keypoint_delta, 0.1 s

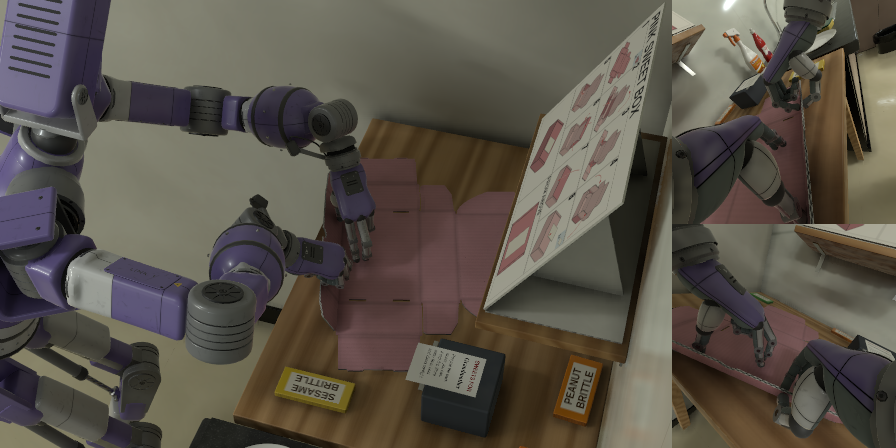R -66 1426 1204, 8 96 25, 100 -7 -6, 0, tips 17 33 107, 19 51 108, 6 44 74, -10 40 66. L -27 1432 1306, 1 100 0, -35 0 94, 92, tips 13 7 124, 23 -98 127, 6 -101 125, -10 -40 66. Base. Camera 2304, -3 73 68, 100 4 0

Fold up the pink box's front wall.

R483500510495500500504500500t503522485i504481484m500500498r500500497 L482501510496500503502500496t501501500i501497499m500501500r500500500 B500500500
